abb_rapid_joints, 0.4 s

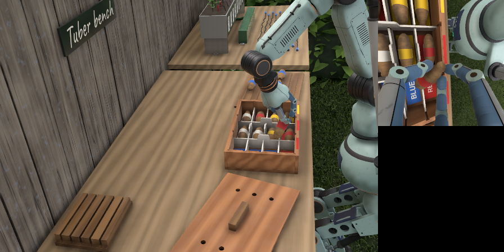R joints -43 7 113 -10 82 -111, 213 184 133, -32 -37 -87, -91 38 18, 22, tips 0 -24 148, 10 9 147, -15 11 147. Torso joints 156. Base. Camera -30 1434 846, 38 -77 -50, -91 -40 -9
MoveAbsJ [-43.4,6.6,112.6,-9.6,82.1,-111.2], vmax, fine, tool0;
g_MoveTo 21.5;
Set_thumb [0.0,-24.2,148.3];
Set_index [10.2,8.9,147.2];
Set_middle [-15.2,10.6,147.1];
Set_torso [155.8];
Set_base [0.0,0.0,0.0];

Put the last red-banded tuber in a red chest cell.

MoveAbsJ [-46.7,18.0,102.4,-3.2,89.7,-130.2], vmax, fine, tool0;
g_MoveTo 6.7;
Set_thumb [0.0,-5.4,140.5];
Set_index [5.0,-3.6,142.0];
Set_middle [-9.4,-1.0,142.7];
Set_base [0.0,0.1,0.0];
